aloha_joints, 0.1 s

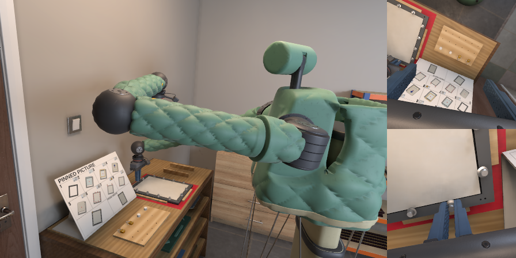R joints 54 48 -67 84 68 -82 44, 836 -393 75, -1 0 -100, 20 98 0, 10. L joints 99 21 -85 110 -79 95 -90, 635 -97 510, 0 0 -100, 0 100 0, 110. Torso joints 857. Base. Camera 317 983 794, 13 -96 -25, -99 -15 6
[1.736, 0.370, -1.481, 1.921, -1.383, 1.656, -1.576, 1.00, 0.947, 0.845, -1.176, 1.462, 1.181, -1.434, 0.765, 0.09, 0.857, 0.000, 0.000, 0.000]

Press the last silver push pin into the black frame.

[1.737, 0.370, -1.481, 1.922, -1.382, 1.657, -1.573, 1.00, 0.951, 0.838, -1.174, 1.432, 1.177, -1.428, 0.742, 0.00, 0.857, 0.000, 0.000, 0.000]
